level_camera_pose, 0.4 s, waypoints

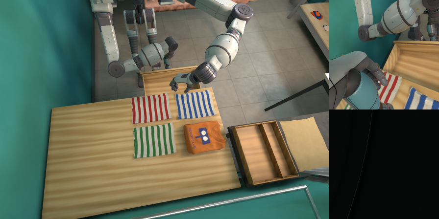R 62 1122 767, 10 75 -65, -13 66 74, 0, tips 20 52 152, 27 66 155, 6 62 153. L 132 851 441, 3 98 -17, 90 -10 -43, 44, tips 21 -26 153, 30 -90 155, 6 -90 155. Base. Camera 1814, 3 94 33, 100 -3 0
R515781442510575435487566574000t500500500i500500500m500500500 L533713360503598483590490457044t500500500i500500500m500500500 B500500500

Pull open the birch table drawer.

R515779446510577437487564576000t501515494i501479491m501496497 L533713360503598483590489457044i500501500
